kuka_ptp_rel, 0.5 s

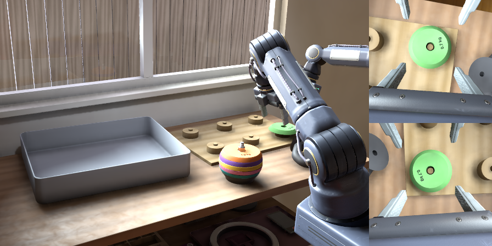R joints 27 60 54 61 -43 79 -76, 605 -189 95, -3 37 -93, 100 8 0, 96. L joints -17 61 12 58 -12 59 -57, 595 -80 94, 3 -37 -93, -100 -9 0, 96. Torso joints 468. Base. Camera -602 972 629, 82 -46 -34, -49 -87 2

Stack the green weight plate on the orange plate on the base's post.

R: PTP_REL {A1 -0.21, A2 0.39, A3 -0.02, A4 -0.91, A5 0.09, A6 0.64, A7 -0.90}
L: PTP_REL {A1 0.15, A2 0.49, A3 0.21, A4 -0.68, A5 0.21, A6 0.24, A7 -0.22}
